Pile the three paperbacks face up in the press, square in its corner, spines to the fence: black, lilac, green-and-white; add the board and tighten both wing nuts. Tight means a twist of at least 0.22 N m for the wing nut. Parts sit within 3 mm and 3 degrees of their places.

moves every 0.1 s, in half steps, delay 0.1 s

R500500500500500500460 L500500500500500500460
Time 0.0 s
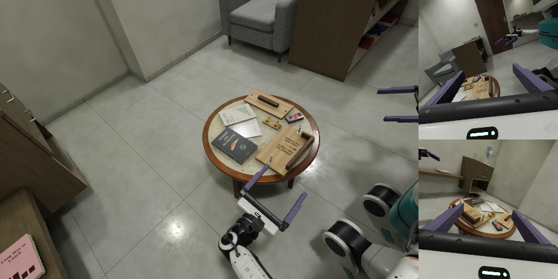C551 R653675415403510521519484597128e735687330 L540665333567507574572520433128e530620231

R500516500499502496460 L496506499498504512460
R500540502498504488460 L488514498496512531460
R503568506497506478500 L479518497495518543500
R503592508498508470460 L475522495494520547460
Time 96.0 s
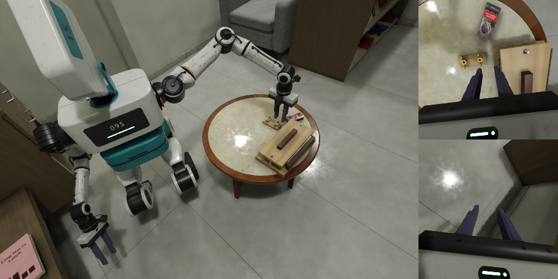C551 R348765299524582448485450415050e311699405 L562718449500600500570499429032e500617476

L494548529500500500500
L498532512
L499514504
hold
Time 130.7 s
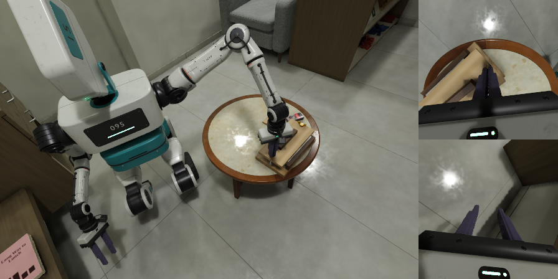C551 R348765299524582448485450415050e311699405 L543715391500600499402500481003e513599440

L500500500500578498500
L500500500500594498507
L500500500500596500500e504520518
L500500500500596500500
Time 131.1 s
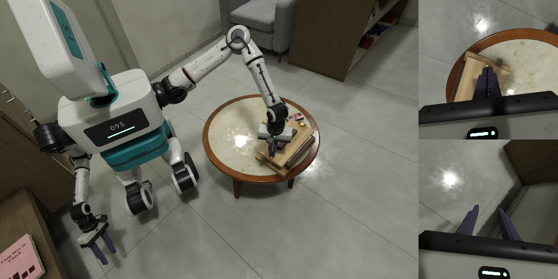C551 R348765299524582448485450415050e311699405 L543715391500600499407500536003e514602444

L500500500500590500500
L500500500500558500500
hold
hold
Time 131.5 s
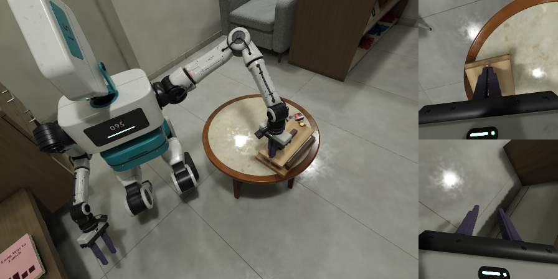C551 R348765299524582448485450415050e311699405 L543715391500600499437500578004e514606447

hold
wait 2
L500500500500540500500
L500500500500582500500
L500500500500596500500e501512510
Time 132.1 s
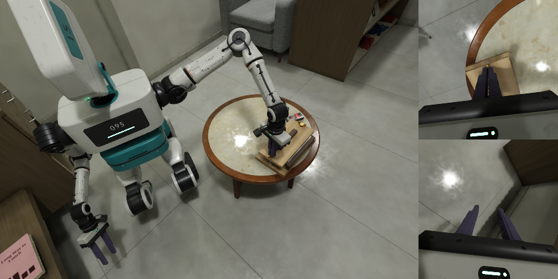C551 R348765299524582448485450415050e311699405 L543715391500600500454500589004e514607448

L500500500500596498500
L500500500500598498500
L500500500500592500500
L500500500500556500500
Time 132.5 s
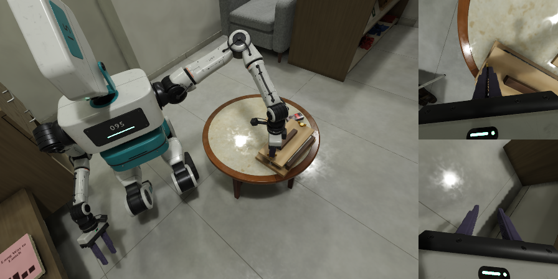C551 R348765299524582448485450415050e311699405 L543715391500600499525501597004e515610450

L500500500500520500500
hold
hold
L500500500500540500500
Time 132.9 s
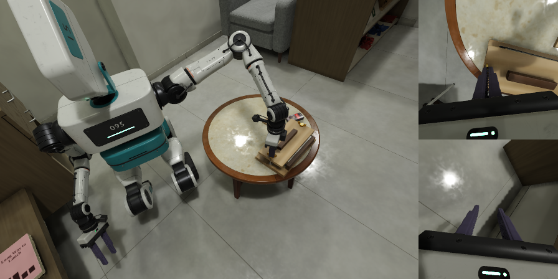C551 R348765299524582448485450415050e311699405 L543715391500600500540500592004e515611451

L500500500500580500500
L500500500500596500500e501506504
L500500500500598498500
L500500500500598498500
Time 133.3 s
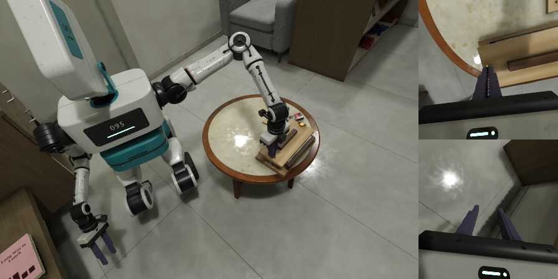C551 R348765299524582448485450415050e311699405 L543715391500600500583501556004e515613452

L500500500500590500500
L500500500500556500500
L500500500500522500500
hold
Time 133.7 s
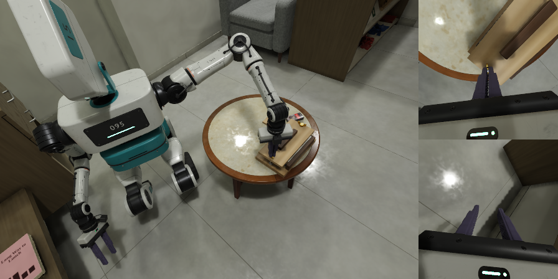C551 R348765299524582448485450415050e311699405 L543715391500600500600500507004e515614453

hold
L500500500500524500500
L500500500500548500500
L500500500500558500500
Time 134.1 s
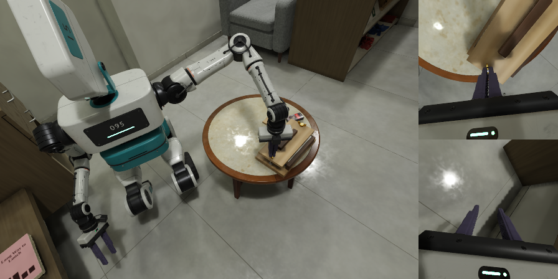C551 R348765299524582448485450415050e311699405 L543715391500600500600500494004e515615453

L500500500500554500500
L500500500500534500500
hold
hold
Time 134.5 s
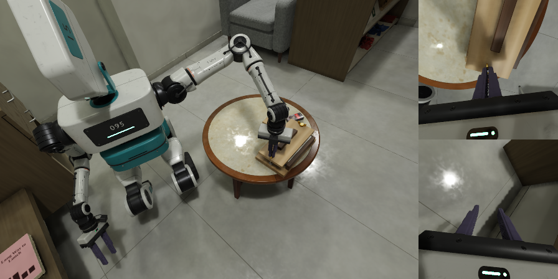C551 R348765299524582448485450415050e311699405 L543715391500600500593500464004e515616453

L500500500500524500500
L500500500500548500500
L500500500500558500500
L500500500500556500500
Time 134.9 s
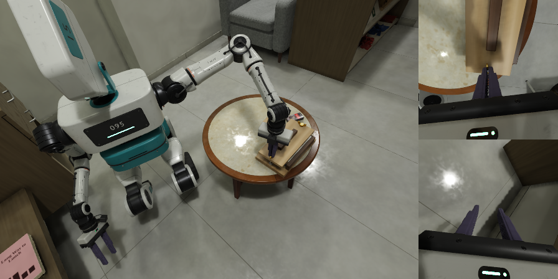C551 R348765299524582448485450415050e311699405 L543715391500600500583500444004e515616453

L500500500500534500500
L500500500500512500500
hold
hold
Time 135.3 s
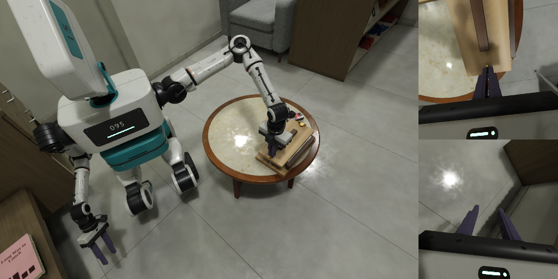C551 R348765299524582448485450415050e311699405 L543715391500600500569500428004e515617454

L500500500500524498500
L500500500500550498500
L500500500500558500500
L500500500500554500507
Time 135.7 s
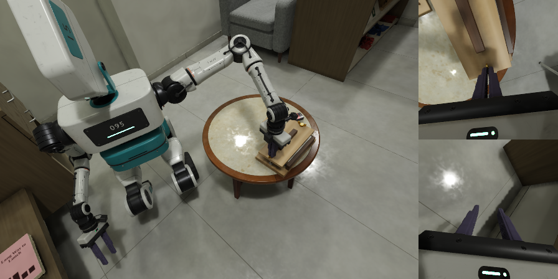C551 R348765299524582448485450415050e311699405 L543715391500600500551500414006e515617454

L500500500500538500507
L500500500500518500507
L500500500500508500507
hold
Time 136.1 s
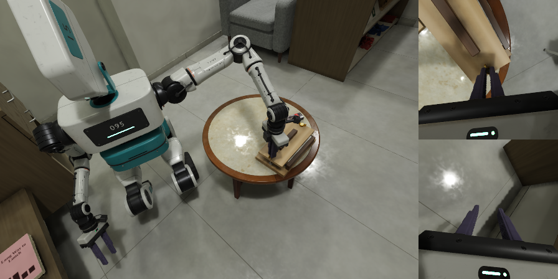C551 R348765299524582448485450415050e311699405 L543716391500600500534500406011e515617454

L500500500500504500507
hold
hold
L500500500500502500521
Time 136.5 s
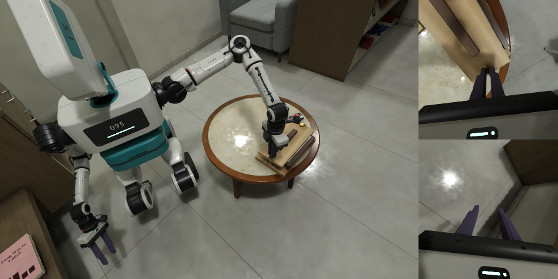C551 R348765299524582448485450415050e311699405 L543716391500600500533500405011e515617454

hold
hold
hold
L500490500e498486496
L500468500
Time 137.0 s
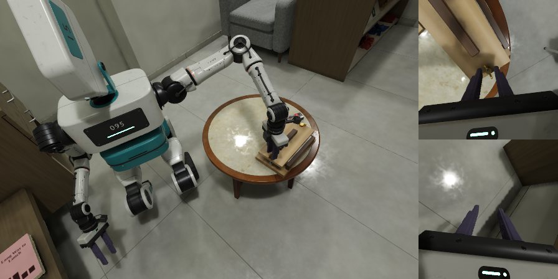C551 R348765299524582448485450415050e311699405 L543716391500600500532500405032e515617454

L513456508500500500497
L535460524
L544476531500490502500
L538490525500472502500
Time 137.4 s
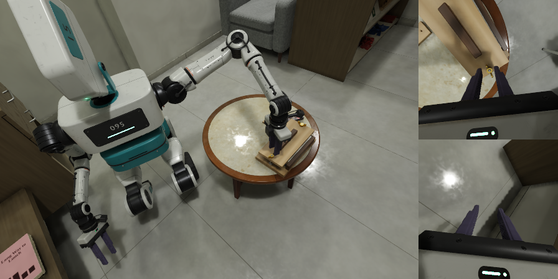C551 R348765299524582448485450415050e311700405 L547708394500600499532499405032e513612455

L529500519502450500497
L527504519502430500500
L527504519502418500497
L529504519502414500500
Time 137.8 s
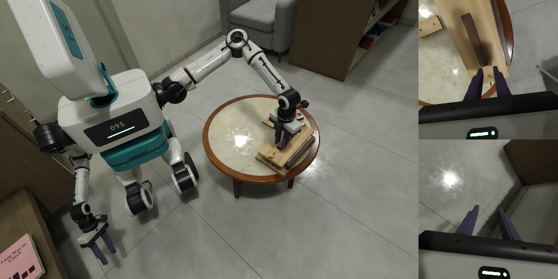C551 R348765299524582448485450415050e311700405 L554707398499600500563500422026e513611455

L529502519502414500497e503496492
L527502519500414500500e501490492
L525500521500414500500e501492492
L525502521502414500500e501494492
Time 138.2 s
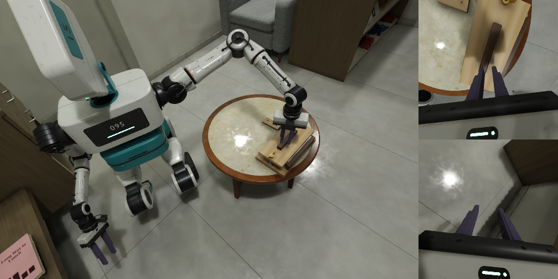C551 R348765299524582448485450415050e311699405 L560707402499600500597501476020e514611453

L527502521502414500500
L527502521502414500500
L525502521500414500500
L523500523502414500500e501494492
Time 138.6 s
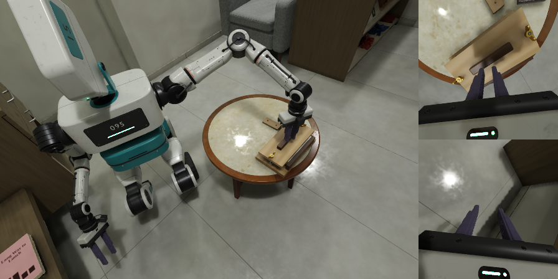C551 R348765299524582448485450415050e311699405 L565708407499600500592501540020e514611452

L523500523502414500500e501492490
L523502523502416500500e501494490
L523502523500416500500e501496492
L523500523502414500500
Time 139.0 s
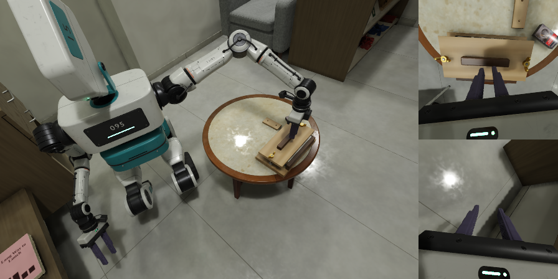C551 R348765299524582448485450415050e311699405 L570708412498600500549501587020e515610450

L521500525502414500500
L519502526502414498500
L519500526502414498500e501492490
L520500528500414500500e502494488
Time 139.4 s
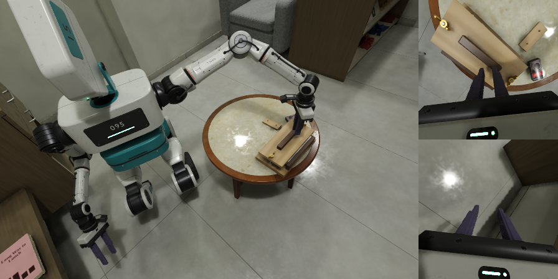C551 R348765299524582448485450415050e311699405 L575708417499600500486500599020e515610448

L520500528500414500500
L519500526502414498500
L519500524502416498500
L519500526500416500500
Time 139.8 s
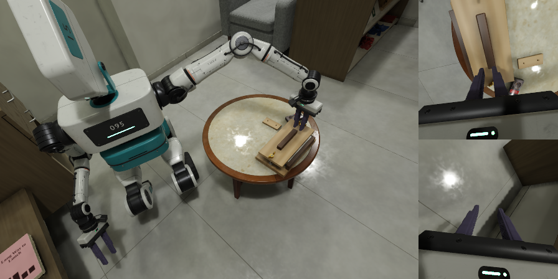C551 R348765299524582448485450415050e311699405 L579708423499600500429499570020e516609446

L517500526500414500500
L517500524500414498500
L517500524500414498500e503518510
L517500524500414500500e505522507
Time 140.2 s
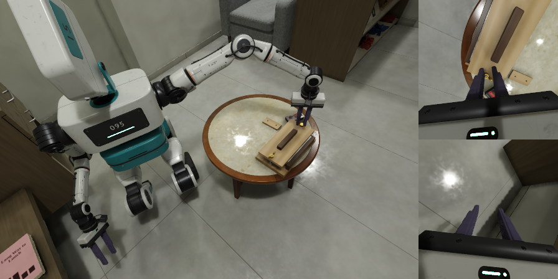C551 R348765299524582448485450415050e311699405 L583708429500600500401500514020e517611445

L515502520500414500500e506520503
L510506513502414500500e504514499
L505510507500424500500
L505508505500442500500
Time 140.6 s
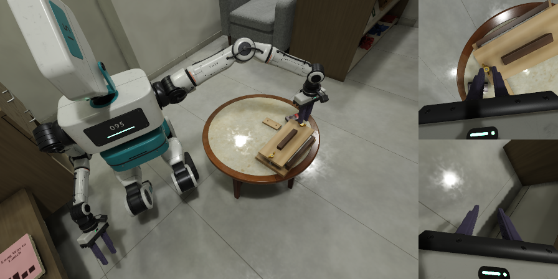C551 R348765299524582448485450415050e311699405 L586709433499600500413499451020e518615446

L505508505500464500500
L503510506500484500500
L502508504
hold
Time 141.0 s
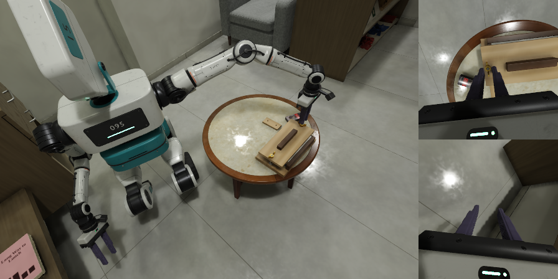C551 R348765299524582448485450415050e311699405 L587711434499600500431499427020e518617446

hold
hold
L500516500502500498500
L498528500502500498497
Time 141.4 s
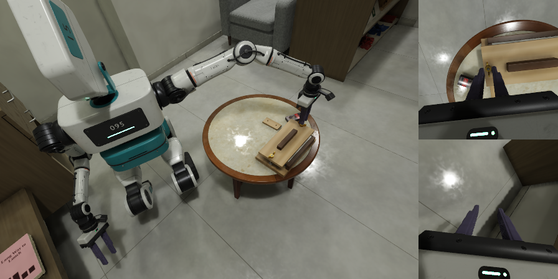C551 R348765299524582448485450415050e311699405 L587711434500600500431500427020e518617446

L498524502
hold
L500500500500500500497
hold
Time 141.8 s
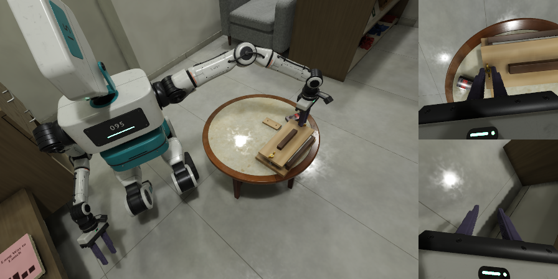C551 R348765299524582448485450415050e311699405 L587715435500600500431501427014e518619446

L500500500500500500497
L500500500
L500500500500500500497
hold
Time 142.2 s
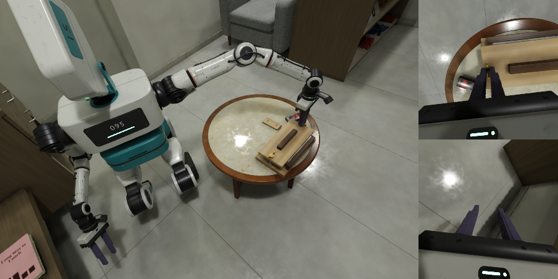C551 R348765299524582448485450415050e311699405 L587715435500600500431501427006e518619446

L500500500500500500497
hold
hold
L500500500500506500500
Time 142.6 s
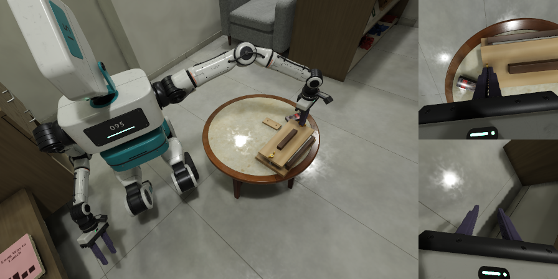C551 R348765299524582448485450415050e311699405 L587715435500600500431501427003e518619446

L500500500500534500500
L500500500500564500507
L500500500500580500500e502506504
L500500500500582502500
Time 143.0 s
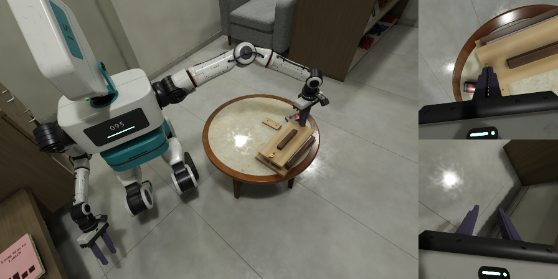C551 R348765299524582448485450415050e311699405 L587715435501600500412501453003e518620447

L500500500500582500500
L500500500500576500500
L500500500500548500500
hold
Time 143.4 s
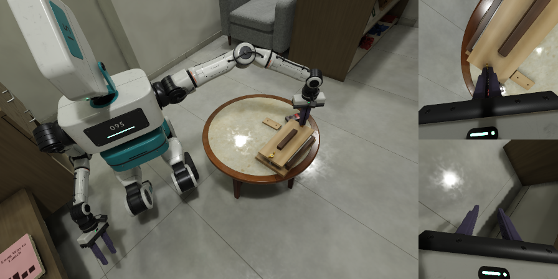C551 R348765299524582448485450415050e311699405 L587715435500600500400500507004e518621449

hold
hold
L500500500500534500500
L500500500500570500500
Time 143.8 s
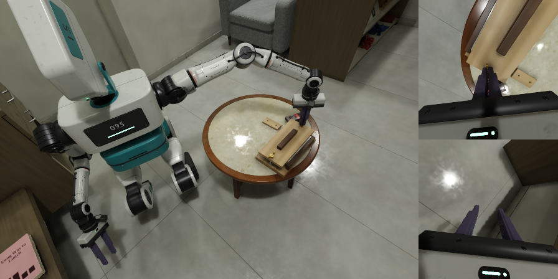C551 R348765299524582448485450415050e311699405 L587715435500600500401500513004e518622449

L500500500500582500500e501506504
L500500500500582500500
L500500500502582500500
L500500500502576500500
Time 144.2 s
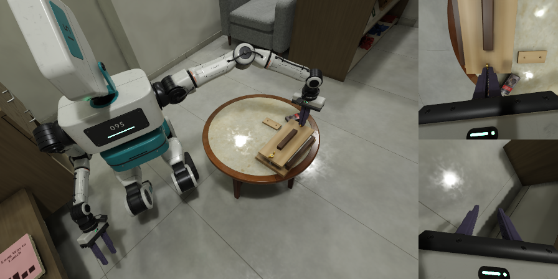C551 R348765299524582448485450415050e311699405 L587715435500600500426500567004e518623450

L500500500500548500500
hold
hold
hold
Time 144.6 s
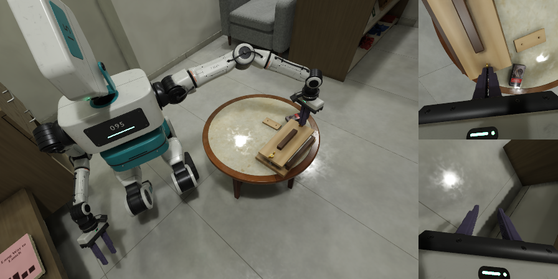C551 R348765299524582448485450415050e311699405 L587715435501600500448500585004e518624451

L500500500500534500500
L500500500500568502500e500504498
L500500500500582502500
L500500500500582500500
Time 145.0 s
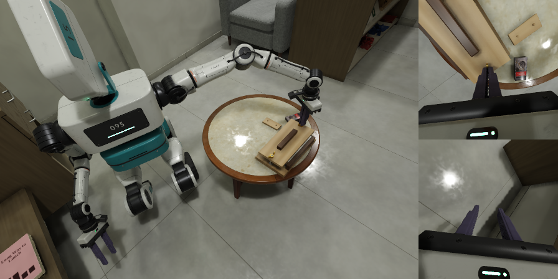C551 R348765299524582448485450415050e311699405 L587715435500600500478500597004e518624451

L500500500500582500500
L500500500502576500500
L500500500500548500500
L500500500500518500500
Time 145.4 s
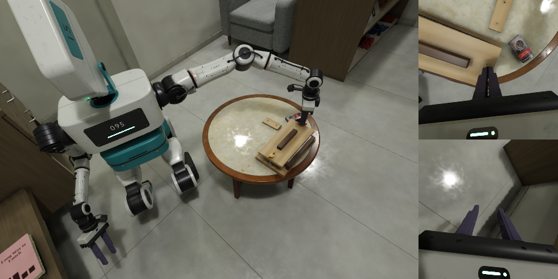C551 R348765299524582448485450415050e311699405 L587715434500600501533499594004e518625451

hold
hold
L500500500500526500500
L500500500500550500500
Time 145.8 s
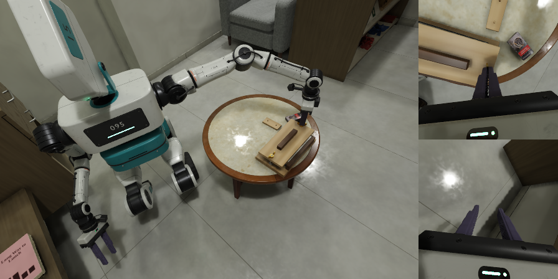C551 R348765299524582448485450415050e311699405 L587715434500600500538500592004e518626452

L500500500500558500500
L500500500500554500500
L500500500500534500500
L500500500500514500507
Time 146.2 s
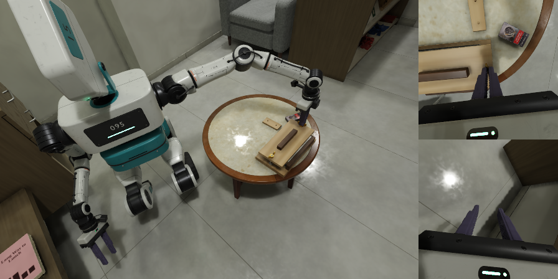C551 R348765299524582448485450415050e311699405 L587715434500600500570500572006e517626452

hold
hold
L500500500500504500507
hold
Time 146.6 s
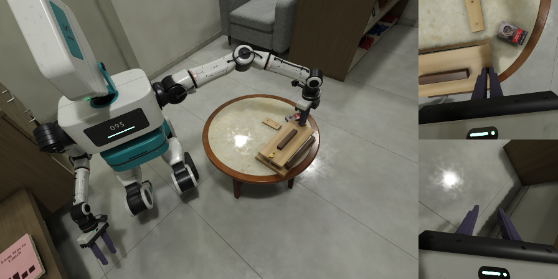C551 R348765299524582448485450415050e311699405 L587715434500600500572500570007e517626452

hold
L500500500502526500500
L500500500502548500500
L500500500500536500507
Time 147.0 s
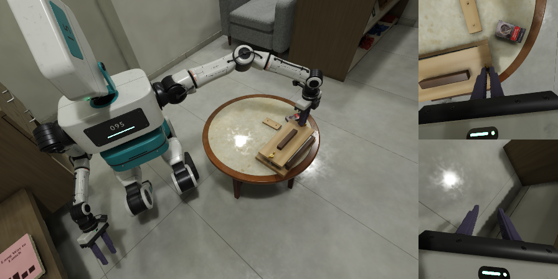C551 R348765299524582448485450415050e311699405 L587715434500600501579499561010e517626452

L500500500500516500507
L500500500500508500507
hold
hold
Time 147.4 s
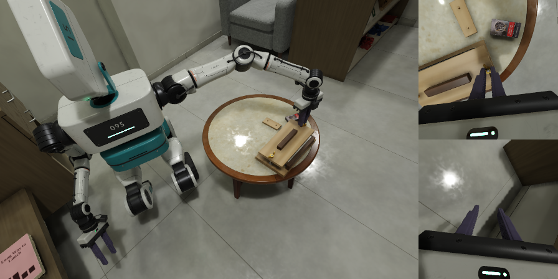C551 R348765299524582448485450415050e311699405 L587715434500600500585500552013e517627452

L500500500500502500519
hold
hold
hold
L500496500
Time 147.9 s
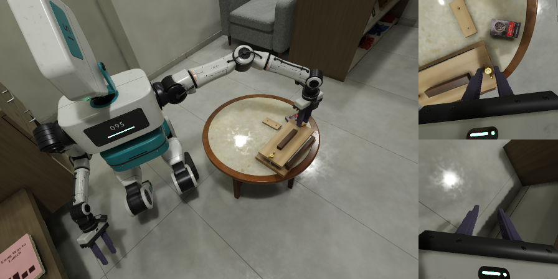C551 R348765299524582448485450415050e311699405 L587715434500600500586500552032e517627452

L500478500
L498454500500500498538
L490434497501502494500
L475424497500502488500e466390515
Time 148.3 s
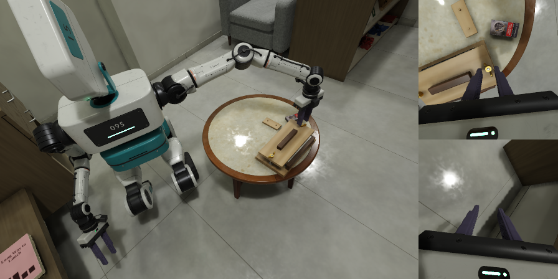C551 R348765299524582448485450415050e311699405 L587711434501600500586499551032e517622453

L459438497502500482500
L447458499501498478500
L439468496501498476500
L431464495502500471500
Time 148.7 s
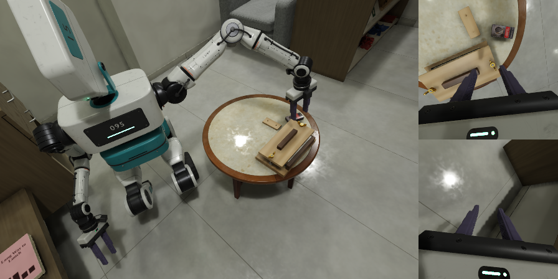C551 R348765299524582448485450415050e311699405 L579698434514599502585487551070e506598457

L429464493502500471500e419398482
L441472494501502478500e436422472
L459482495500502486500e457454481
L479492497499500494500e479482497
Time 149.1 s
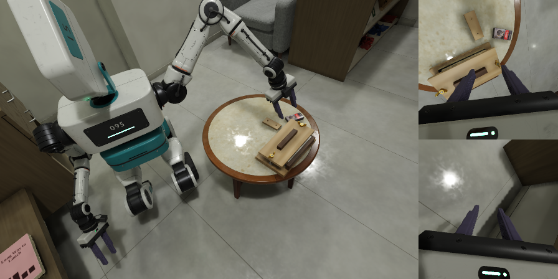C551 R348765299524582448485450415050e311699405 L566690433535594504580468551070e490578454

Le494498503
hold
hold
hold
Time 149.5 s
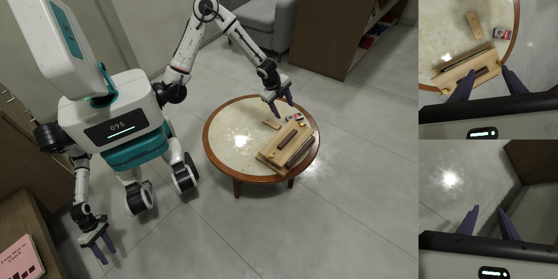C551 R348765299524582448485450415050e311700405 L563689433538593503579466551070e487575453

hold
hold
hold
hold
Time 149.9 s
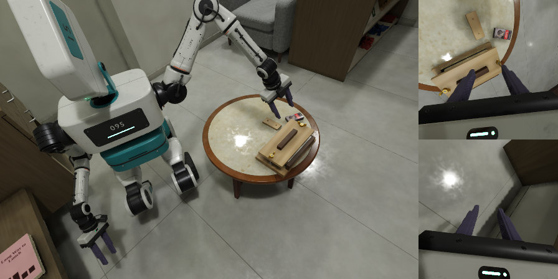C551 R348765299524582448485450415050e311699405 L563689433537593503579466551070e488575453

hold
hold
hold
hold
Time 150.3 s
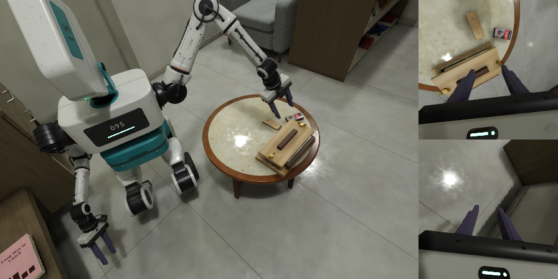C551 R348765299524582448485450415050e311699405 L563689433537593503579466551070e488575453

done
